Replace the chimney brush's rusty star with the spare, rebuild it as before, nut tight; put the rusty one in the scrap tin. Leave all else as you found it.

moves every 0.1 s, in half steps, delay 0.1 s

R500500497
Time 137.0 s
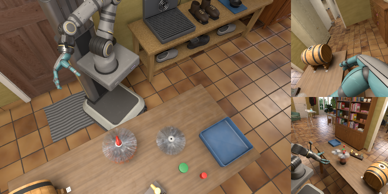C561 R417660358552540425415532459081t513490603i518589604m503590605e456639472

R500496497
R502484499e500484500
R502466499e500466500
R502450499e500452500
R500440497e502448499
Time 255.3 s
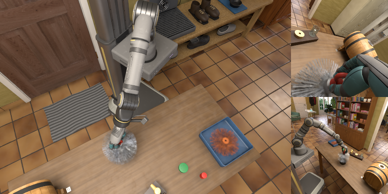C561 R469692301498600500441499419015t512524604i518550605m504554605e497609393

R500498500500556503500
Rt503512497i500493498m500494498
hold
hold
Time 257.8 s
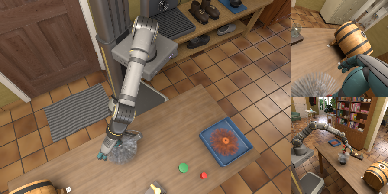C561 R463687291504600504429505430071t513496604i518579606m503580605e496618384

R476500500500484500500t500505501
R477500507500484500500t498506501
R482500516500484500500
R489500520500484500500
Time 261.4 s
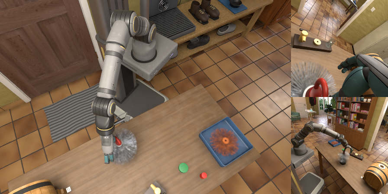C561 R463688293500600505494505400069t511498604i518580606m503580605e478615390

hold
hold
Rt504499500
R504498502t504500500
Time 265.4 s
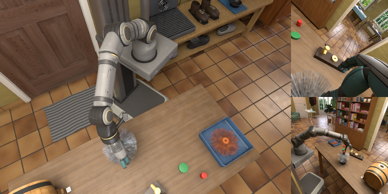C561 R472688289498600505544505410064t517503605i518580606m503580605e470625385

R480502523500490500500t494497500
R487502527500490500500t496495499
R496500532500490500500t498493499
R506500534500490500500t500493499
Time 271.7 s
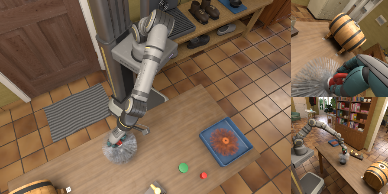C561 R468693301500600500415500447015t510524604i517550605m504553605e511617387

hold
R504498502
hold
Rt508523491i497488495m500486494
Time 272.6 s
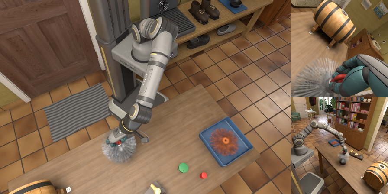C561 R468693301499600499406499467014t514526604i519549605m503556606e514621385

Rt498497500i500502500m501501500
Rt500495500i500507500m501504499
Rt501490500i500514500m500510498
R500498500t501486500i498521499m500514499
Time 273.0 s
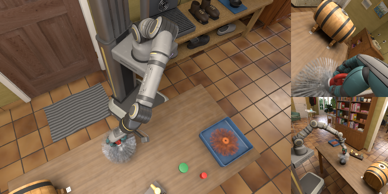C561 R468692302500600499406499467022t511521604i520554605m504559606e514621385

R502480499t501484500i498518500m499515500
R502454499m499509500
R503422500500498500500i499504500
R507400502500492500500t501498500m500501500
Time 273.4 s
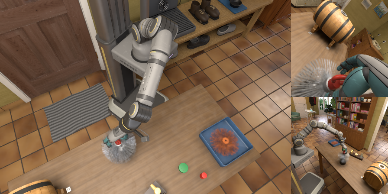C561 R468689302500600499406500467057t512505605i518575605m503575606e513620385

R522388507500484500500
R542390514501476502500
R567408522503472500500
R580432526503472500500
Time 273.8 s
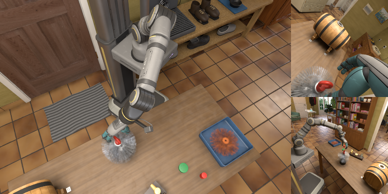C561 R471670303500600499409499459060t513503605i518576605m503576605e512612392

R579456524502478499500
R564476522500486500500
R537490513
hold
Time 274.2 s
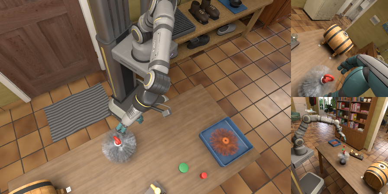C561 R485660307500600500416500446060t513503605i518576605m503576605e512606402

R503500500
hold
hold
hold
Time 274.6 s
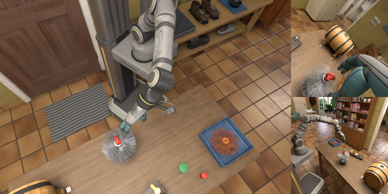C561 R487660308500600500416499446060t513503605i518576605m503576605e513606403

hold
hold
hold
hold
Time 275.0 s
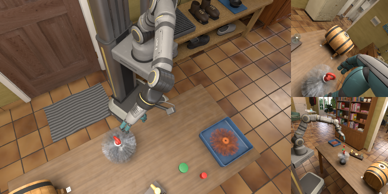C561 R487660308500600500416500446060t513503605i518576605m503576605e513606403

hold
hold
hold
hold
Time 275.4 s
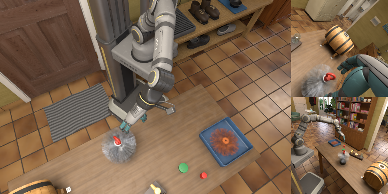C561 R487660308500600500416500446060t513503605i518576605m503576605e513606403

done
